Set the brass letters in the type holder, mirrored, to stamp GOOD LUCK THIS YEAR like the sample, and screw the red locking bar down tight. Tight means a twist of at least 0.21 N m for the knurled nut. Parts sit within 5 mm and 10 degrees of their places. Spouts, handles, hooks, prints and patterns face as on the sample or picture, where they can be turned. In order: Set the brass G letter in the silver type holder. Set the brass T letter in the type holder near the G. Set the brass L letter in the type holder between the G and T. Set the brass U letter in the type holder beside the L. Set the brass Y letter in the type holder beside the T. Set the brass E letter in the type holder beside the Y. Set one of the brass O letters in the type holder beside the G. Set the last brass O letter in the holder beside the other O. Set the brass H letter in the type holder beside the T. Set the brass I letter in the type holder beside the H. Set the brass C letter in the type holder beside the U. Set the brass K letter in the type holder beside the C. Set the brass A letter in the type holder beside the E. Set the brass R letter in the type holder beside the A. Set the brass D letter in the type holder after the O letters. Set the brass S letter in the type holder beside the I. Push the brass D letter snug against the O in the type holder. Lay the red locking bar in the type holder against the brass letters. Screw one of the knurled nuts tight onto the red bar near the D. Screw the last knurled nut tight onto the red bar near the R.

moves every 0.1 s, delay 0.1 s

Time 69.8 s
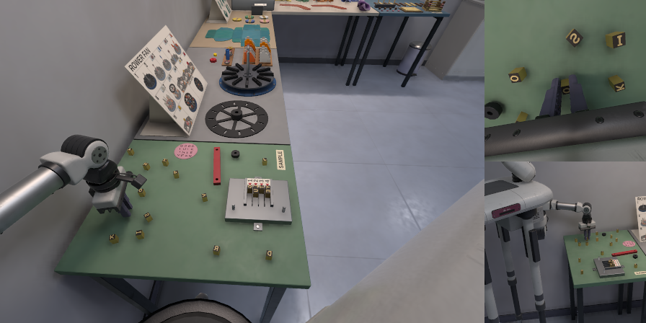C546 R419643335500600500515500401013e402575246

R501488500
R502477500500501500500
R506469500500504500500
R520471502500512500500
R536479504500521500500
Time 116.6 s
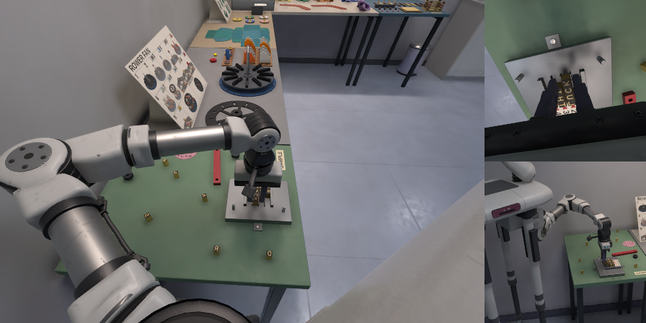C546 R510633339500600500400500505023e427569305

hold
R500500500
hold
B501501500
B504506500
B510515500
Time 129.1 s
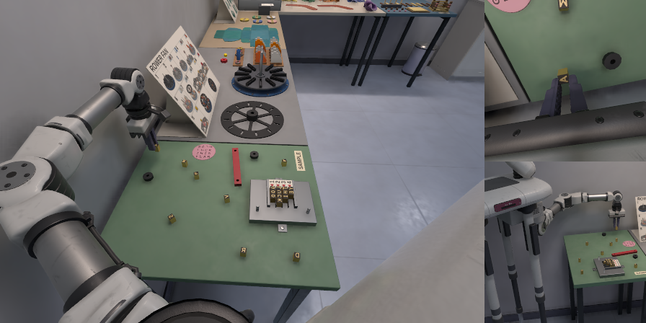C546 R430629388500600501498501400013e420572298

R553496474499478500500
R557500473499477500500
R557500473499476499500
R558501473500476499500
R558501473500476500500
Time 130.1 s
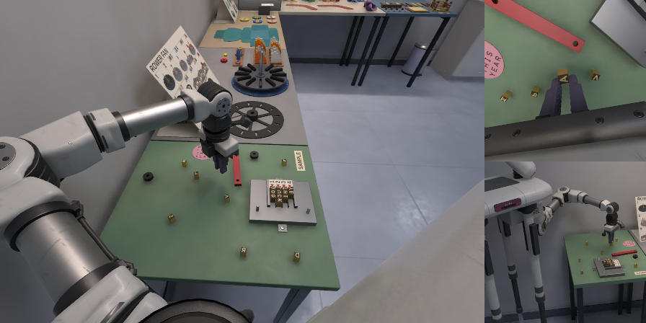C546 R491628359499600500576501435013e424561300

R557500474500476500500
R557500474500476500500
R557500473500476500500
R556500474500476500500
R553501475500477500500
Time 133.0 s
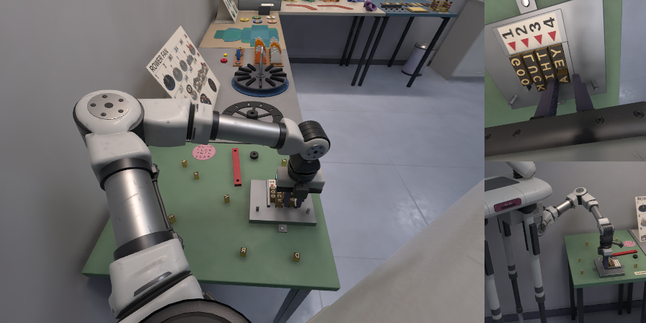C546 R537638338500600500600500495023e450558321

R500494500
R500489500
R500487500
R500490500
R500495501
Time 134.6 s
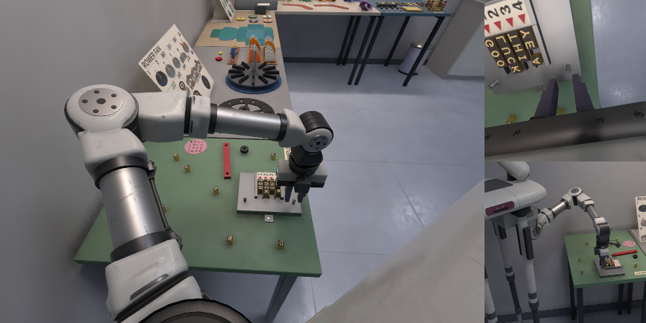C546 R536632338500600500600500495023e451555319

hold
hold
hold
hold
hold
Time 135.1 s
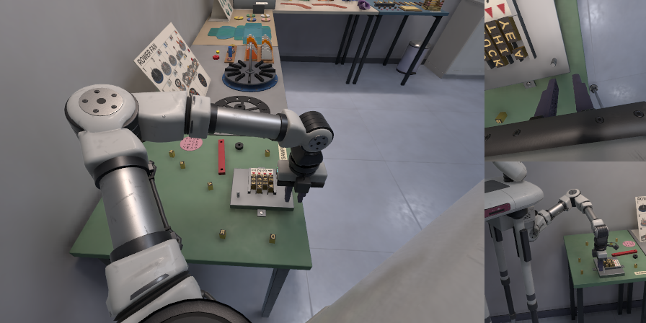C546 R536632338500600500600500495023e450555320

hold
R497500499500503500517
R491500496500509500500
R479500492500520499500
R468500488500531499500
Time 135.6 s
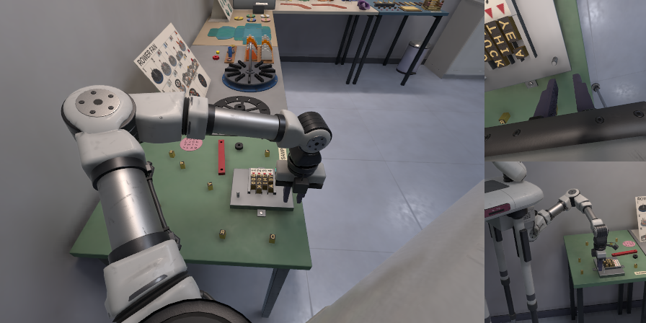C546 R534632337500600500599500485039e445556317

R459500484500540500500
R454499482500545500500
R453499481499546499500
R452500482499547499500
R452502482500547500500
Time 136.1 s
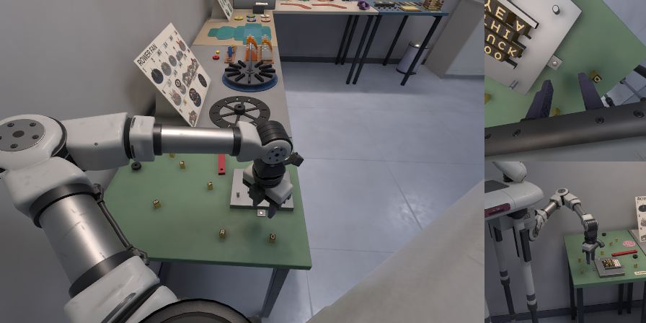C546 R510632328501600500559500420040e423561298

R454504482500546500500
R458505483500543500500
R463507485500537500500
R475505490500525500500
R487503495500514500500
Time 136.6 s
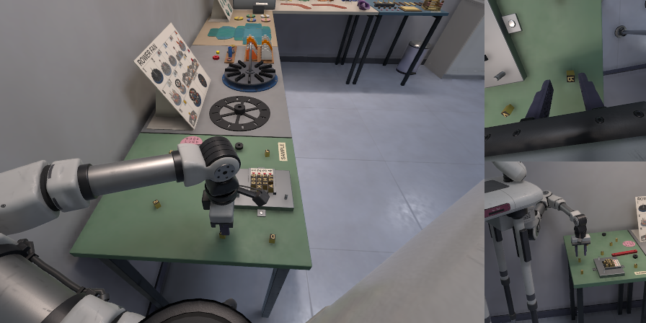C546 R487635319500600500487500401040e408567274

hold
hold
R500500500
hold
R500500500500500500482
R500502501
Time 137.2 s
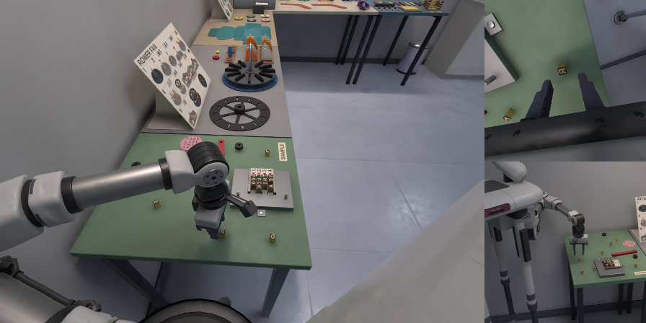C546 R485635318500600500479500402040e408567273

R499505502
R499511502
R500516501
R500516500
R501512500
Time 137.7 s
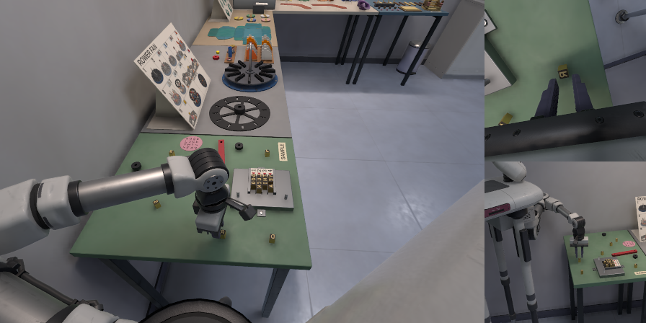C546 R485641319500600500479500402022e407570274

R501506500
R500502500
hold
R500500500500501500488
R500501500
hold
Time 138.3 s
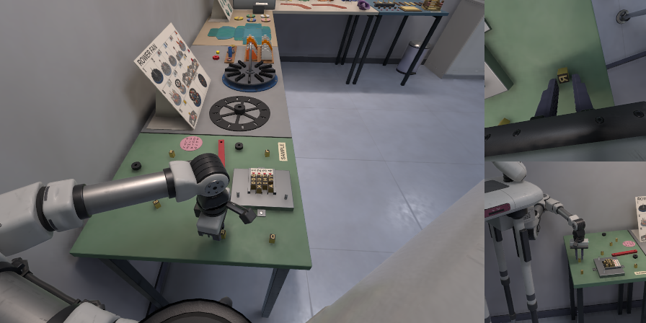C546 R485643319500600500479500402022e408571275

hold
hold
hold
R500495500500500500497
R500488500500499500497
R501477501500498500497
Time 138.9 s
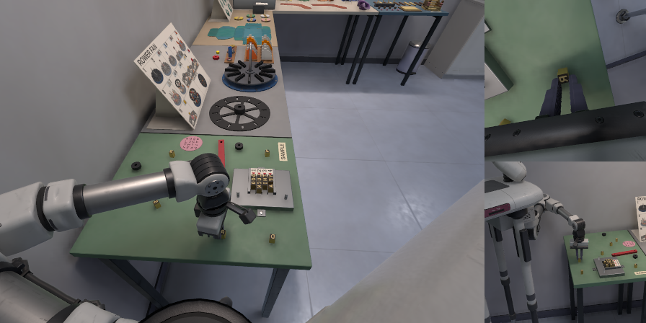C546 R485642319500600500479500402014e408570274

R504469503500495500497
R512471510499483500506
R522478517499470501500
R532489524500458501500e524483542
R538496528500449501500e529486547
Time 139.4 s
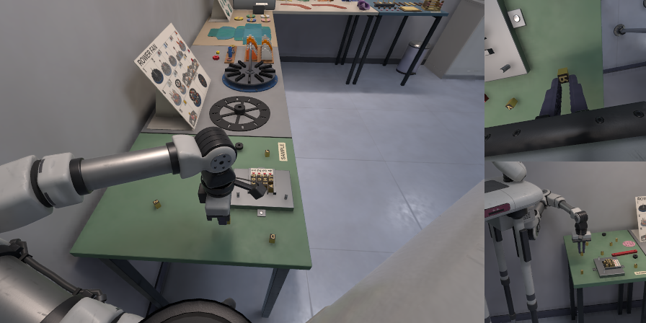C546 R492628324500600499512500401013e415560285

R541500529500445500500
R541501529501445500500
R540501530501446501500
R539502529500448501500
R531504523500458500500
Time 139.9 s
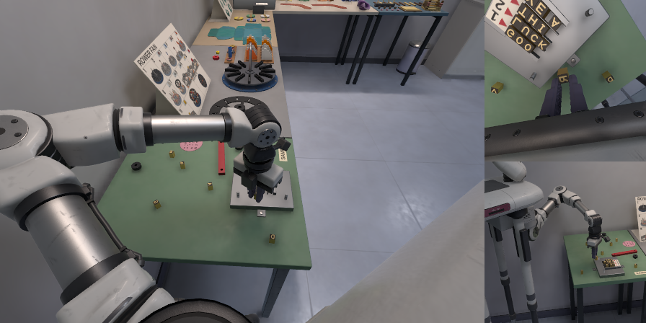C546 R514629340500600499590500457013e435553308

R522505515501470500500
R511504508501483500500
hold
R500501501500499500500
R500500500
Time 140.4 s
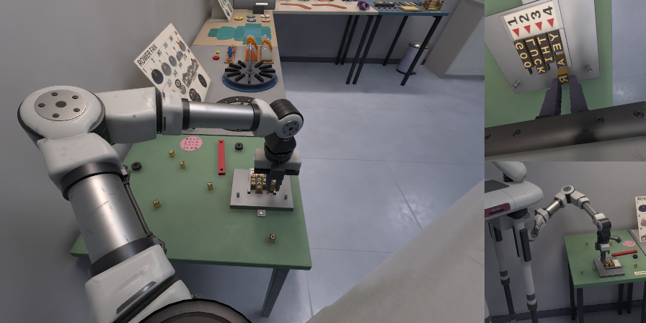C546 R523630346500600500600500494013e441552313

hold
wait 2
R499500499
R499502499
R500504499500499500500
R500508499
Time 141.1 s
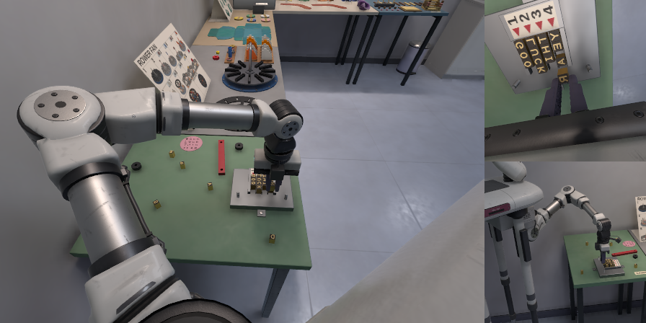C546 R522631346500600500600500494013e441553313

R500512499
R500513500
R500513500
R500510502
R500506504
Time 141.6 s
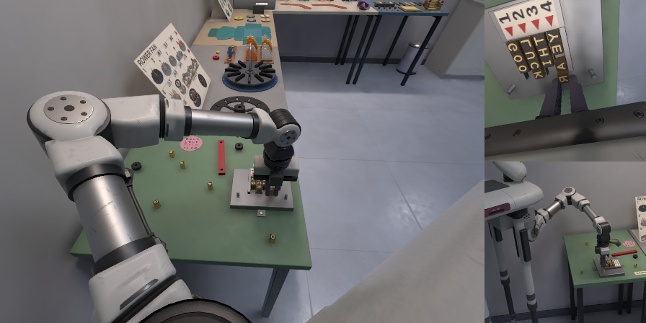C546 R522637346500600499600500495013e441556314

R500502506
R500501507
R500501505
R500501502500500500510
R500501501
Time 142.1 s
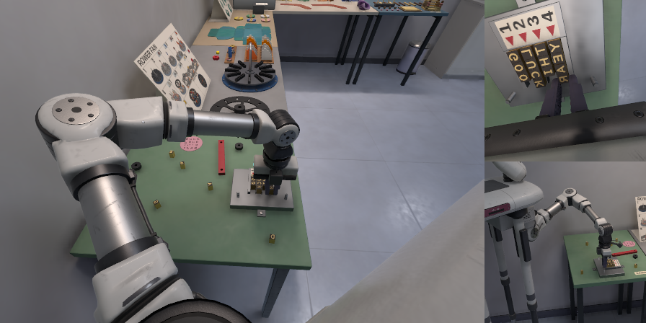C546 R523638349500600500600500495013e442556315

hold
hold
hold
R500499500
hold
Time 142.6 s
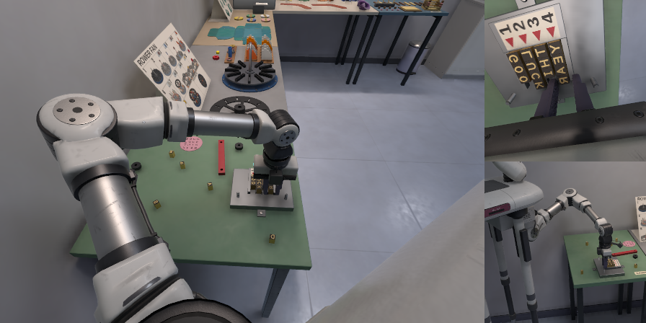C546 R523638349500600500600500495023e442556315

hold
hold
R500497500
R500493500
R500488500500501500500
R500486498500503500500
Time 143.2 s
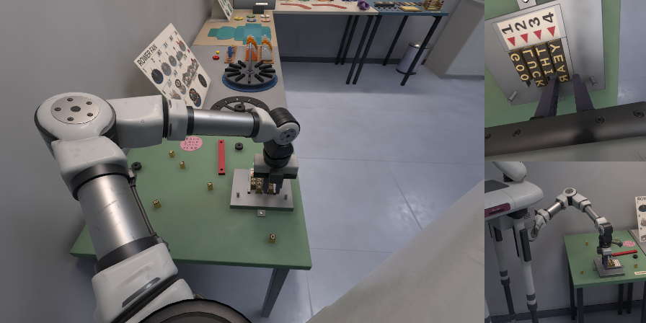C546 R523636349500600500600500495023e442555314

R499491493500510500500
R497497486500521500517
R497499477500534499500
R496499470500544499500
R495500467500549500500
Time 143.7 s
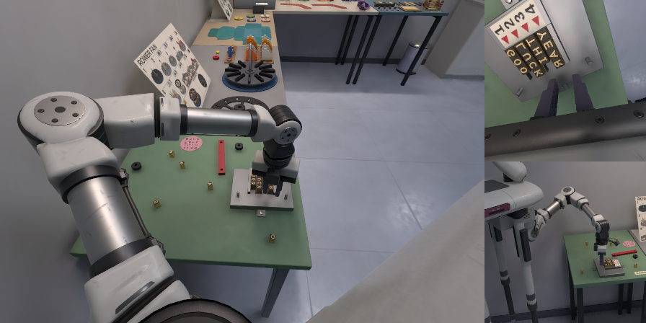C546 R521633341500600500590500456023e437555311

R495500466500550500500
R495502466499551499500
R495503466499550499500
R495506469500546500500
R496507474500540500500
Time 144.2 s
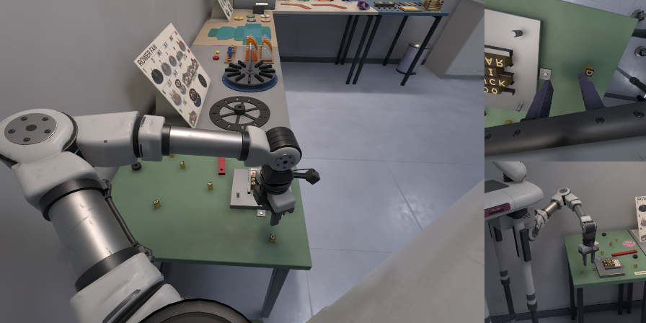C546 R519634323500600500518500402040e431559307

R497505482499527500500
R499503490499515500500
hold
hold
hold
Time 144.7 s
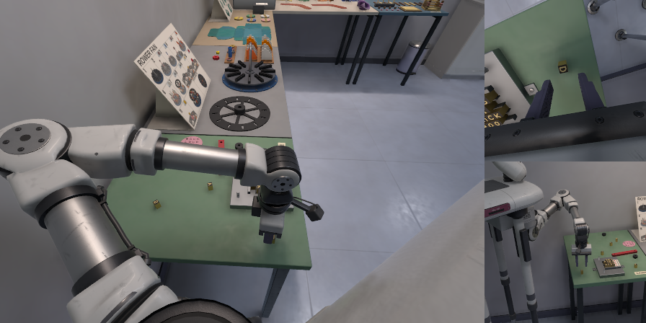C546 R518636316500600500482500402040e429561306

hold
R500502500500500500482
R501505500
R502511500
R502515500e501511505
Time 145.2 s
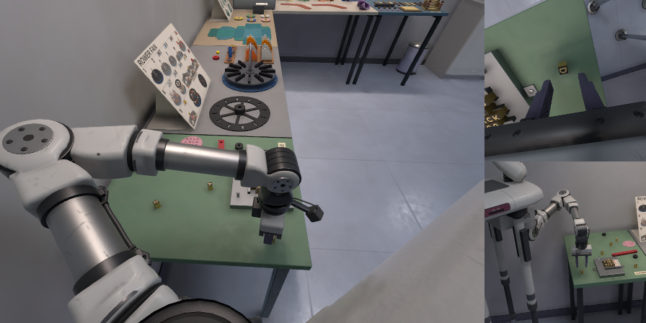C546 R518638316500600500483500402038e430562307

R501515500
R500512500
R500506500
R500502500
hold
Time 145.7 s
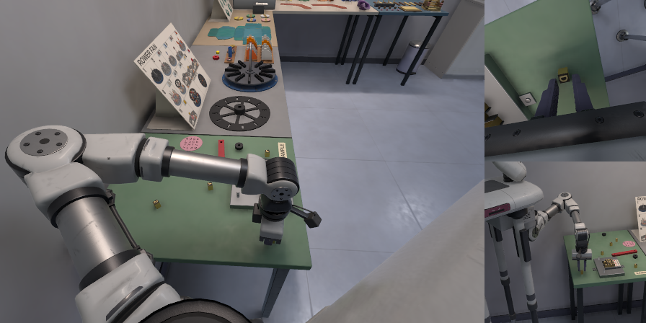C546 R518643316500600500483500402022e431566308

R500500500500500500488
R500501500
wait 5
R500500500500500500497
R500500500500500500497
R500500500500500500497
R500500500500500500506
hold
hold
hold
R500495500
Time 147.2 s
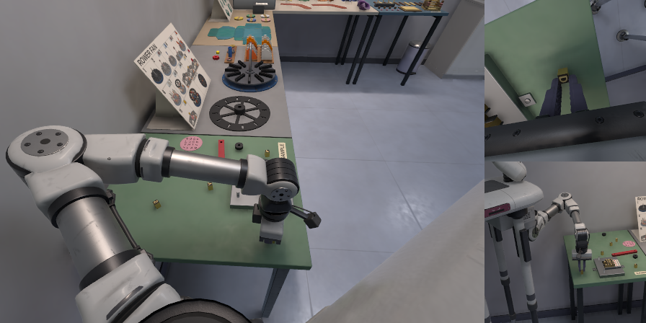C546 R518643316500600500483500402013e431566308

R500488500500499500500
R500477501500498500500
R499468504500495500500
R497470511500483500500
R494479519500471500500
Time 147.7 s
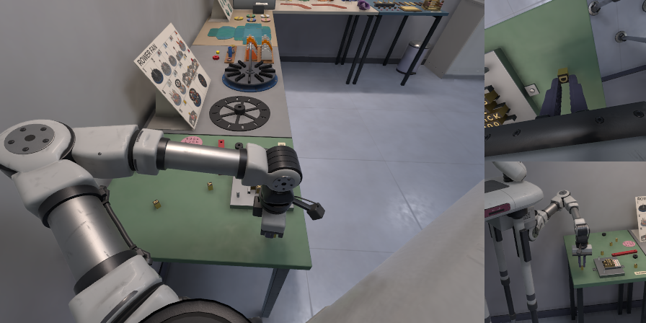C546 R518632317500600500490500401013e429559305

R492490527500459500500
R491497532500450501500
R490500534500447501500
R490500535501447501500
R490501534501447501500e501504503
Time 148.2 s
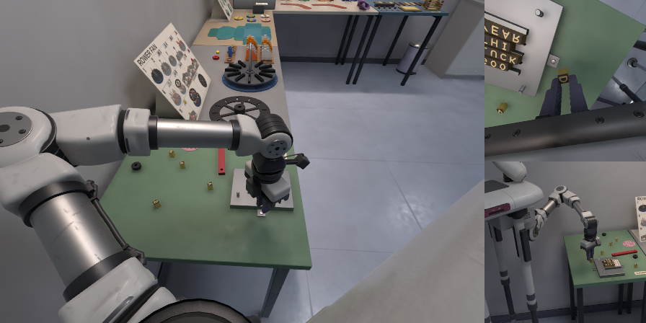C546 R513628333500600499568500427013e430553303

R491502532500450500500e499513505
R492504526500459500500e500509504
R494505518501471501500
R497504510501484501500
hold
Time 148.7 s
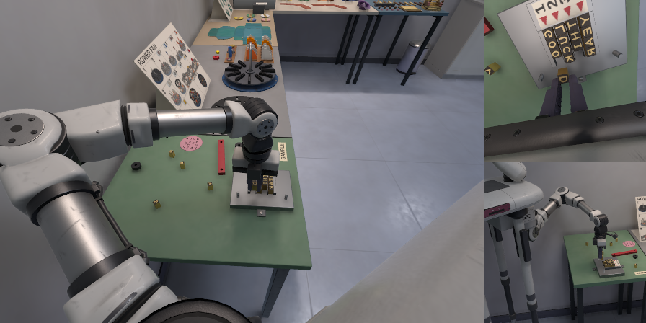C546 R509630347500600500600500493013e431556305

hold
R501500500500500500500
hold
hold
R499502499
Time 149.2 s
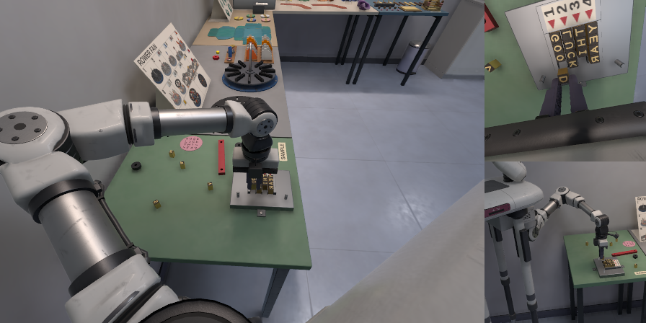C546 R509630347500600500600500495013e431556305

R499504499
R500508500
R501512500
R500514500
R500513500
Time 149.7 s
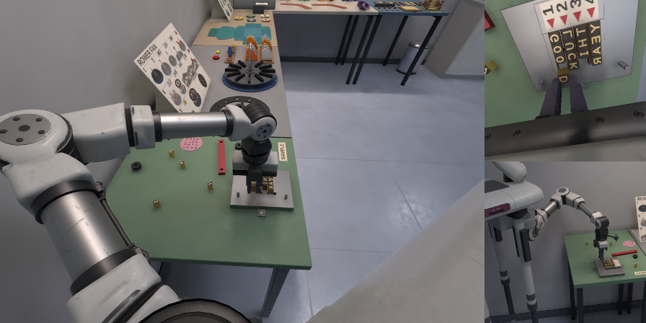C546 R509634347500600500600500495013e431558306

R500509499
R500505500500500500510
R500502500
hold
hold
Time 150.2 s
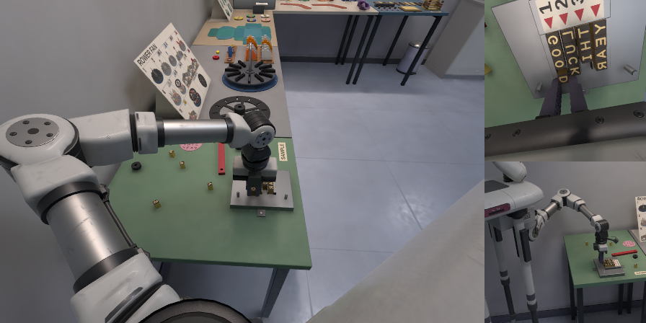C546 R509638347500600500600500495013e431560307

hold
hold
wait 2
R500496500
R500492500
R499488500
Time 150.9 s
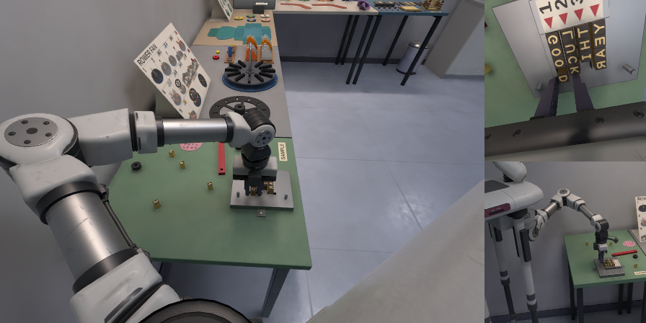C546 R509636347500600500600500495023e431559306

R497487500500499500500
R488491499500496500500
R476496498500492500517
R460499496500487500500
R448500495500483500500
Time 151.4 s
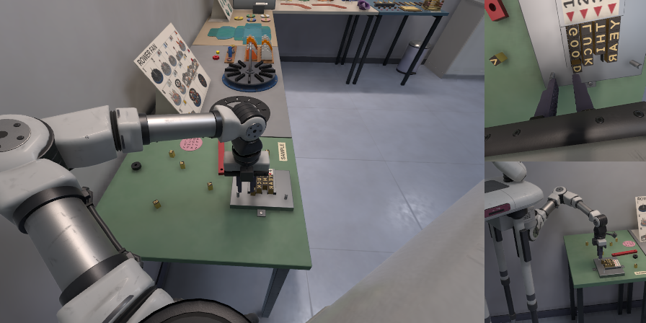C546 R499632346500600500600500507023e424556298

R443500494500481500500
R442500494500480500500
R441500495500480500500
R441500495500480500500
R441502494499480500500
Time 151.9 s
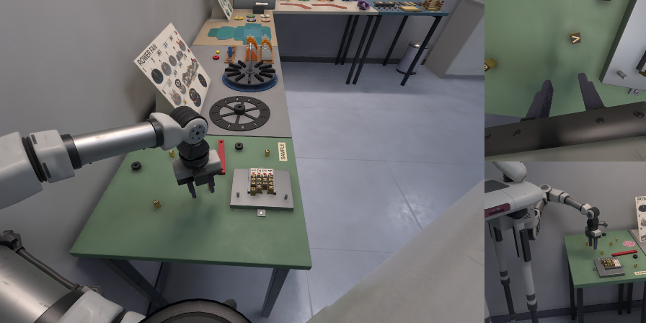C546 R467632343501600500591499542040e411555274

R442504494499481501500e488504465
R446506495500482501500
R454507496500485500500
R469505497500490500500
R484503499500494501500
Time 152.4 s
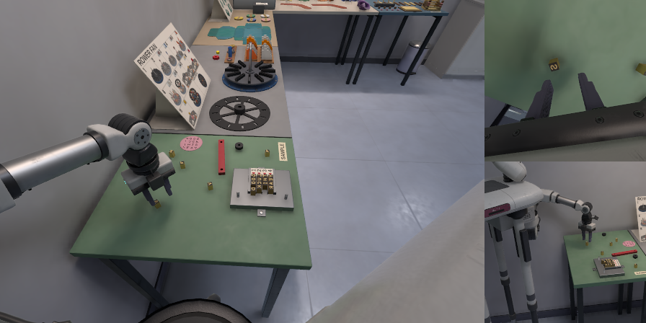C546 R441635341501600500574499567040e406557259

R494501500
hold
R500500500
hold
R500501500500500500482
R500502500
R500505499
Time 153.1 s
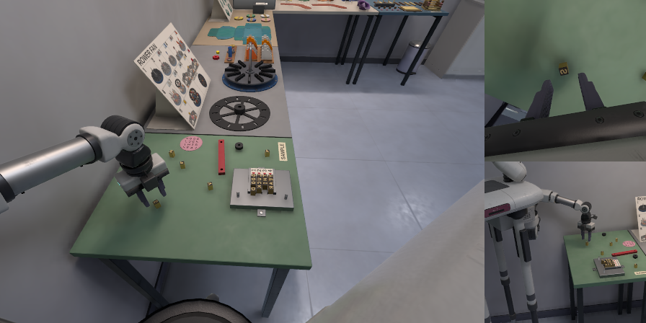C546 R439635340500600500573500569040e406557259

R500510499
R500515499
R500515500
R500512500
R500506500
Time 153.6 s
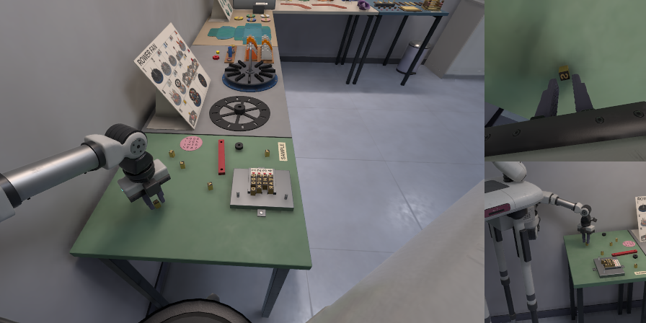C546 R439642340500600500573500569022e406560260

hold
R500501500
R500501500500500500488
hold
hold
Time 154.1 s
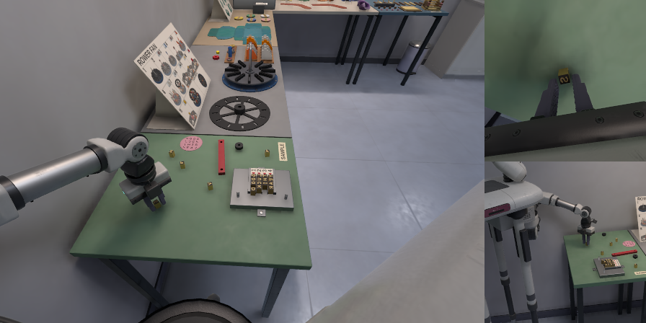C546 R439643340500600500573500569022e406560260

hold
hold
hold
R500500500500500500497
R500500500500500500497
R500500500500500500497
R500500500500500500497
R500500500500500500506
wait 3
R500495500
R500488500
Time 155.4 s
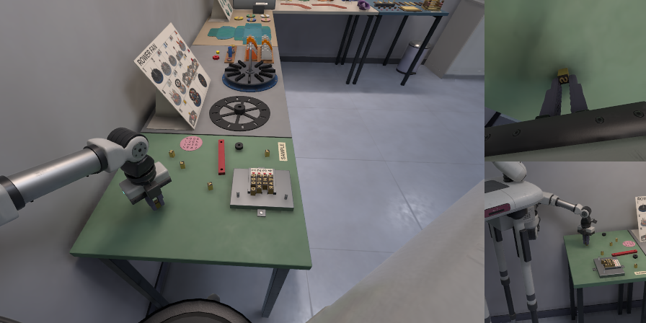C546 R439642340500600500573500569013e406560260

R502477500
R506469501500501500500
R518471502500505500500
R532479502500510500500
R546489504500514500500
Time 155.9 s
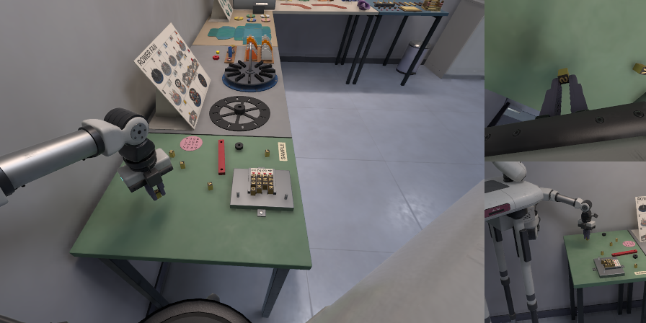C546 R447629341500600500578500563013e408553261

R554496505500516500500
R558500505500517500500
R559500505500518499500
R559500505500518499500
R558500505500517500500
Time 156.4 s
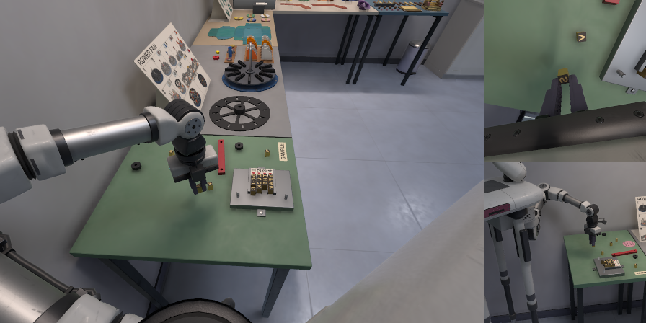C546 R478628343500600500594500535013e415552281

R558500505500517500500
R558500505500517499500
R557501505500517499500
R554502504500517500500
R544503503500513500500
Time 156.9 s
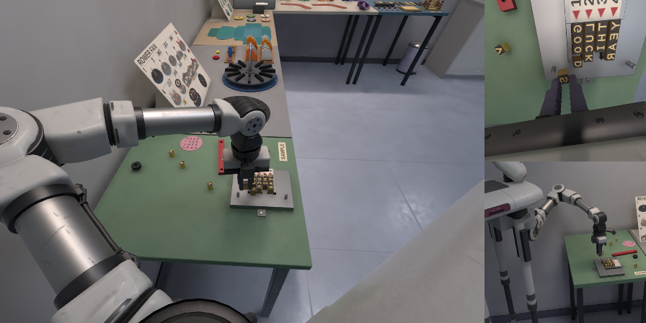C546 R509629346499600500600501503013e431553304

R531504503500509499500
R517504502500505499500
hold
hold
R500500500
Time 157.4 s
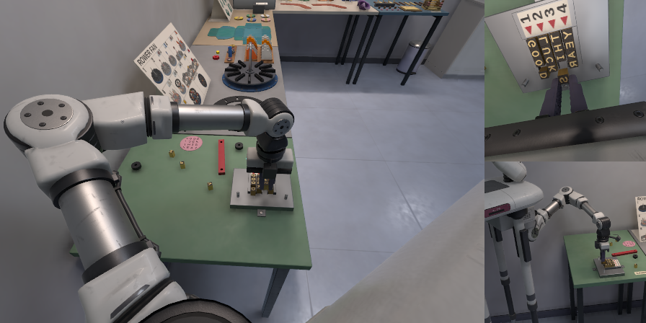C546 R518630347500600500600500495013e437554310

hold
hold
R500502499
R500504499
R500508500
R500512500500501500500e499509503
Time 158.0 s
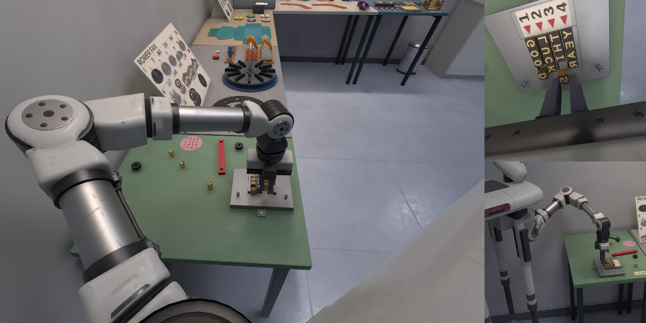C546 R518632347500600500600500495013e437555311

R500514500
R500513499
R500509500
R500506500500500500510
hold
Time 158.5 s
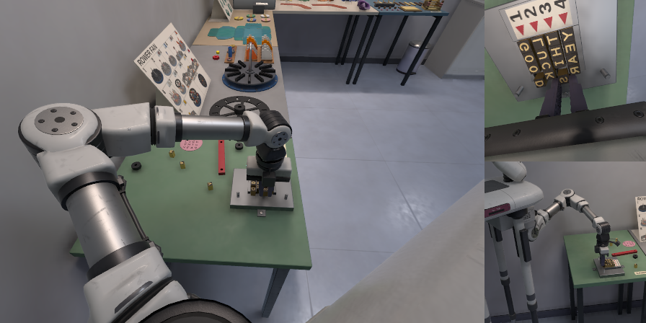C546 R518638347500600500600500494013e437559312

R500500500
hold
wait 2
R500500498
R500500495
R499500494500500500503
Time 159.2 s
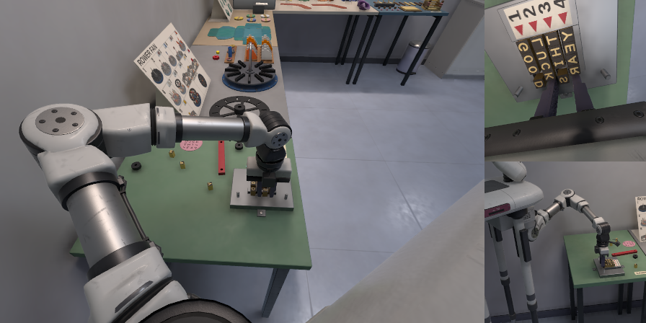C546 R518638346500600500600500494023e437559312

R497500495
R492502497
R488504499
R490504501500500500503
R495503502
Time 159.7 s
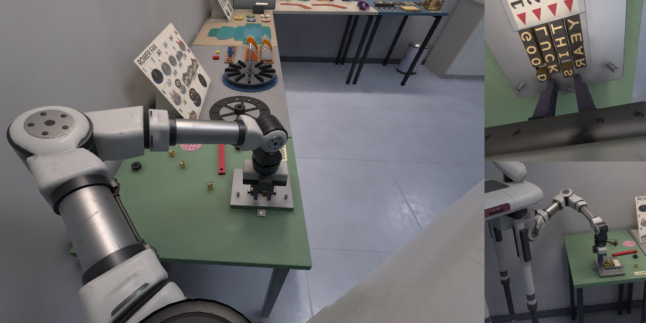C546 R514639344500600500600500494026e434559309

R499502505
R500501508
R500500507
R500500505
hold
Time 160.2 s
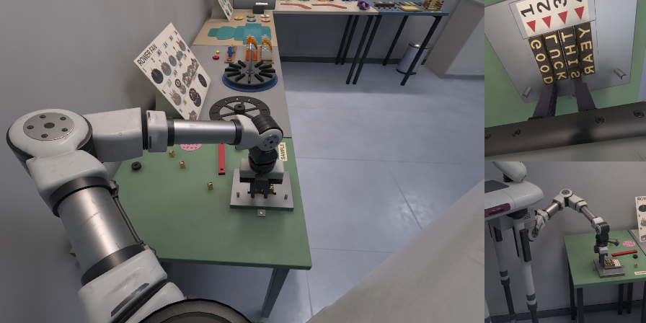C546 R514640347500600500600500494026e434560310

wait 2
R500500500
R500499499
R500495498
R500491498
R500486500
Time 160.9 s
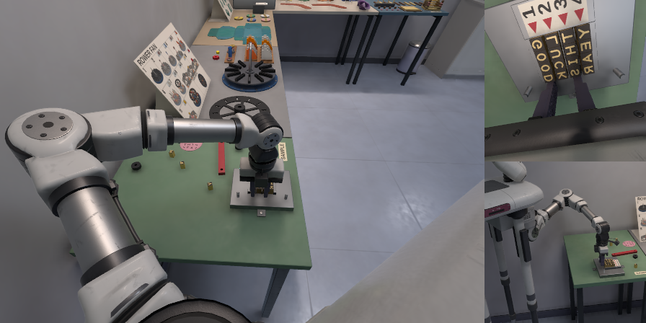C546 R514638347500600500600500494026e434558309

R499483503
R494487511500499500500
R488494522500498500517
R481499535500498500500
R476500545500497500500
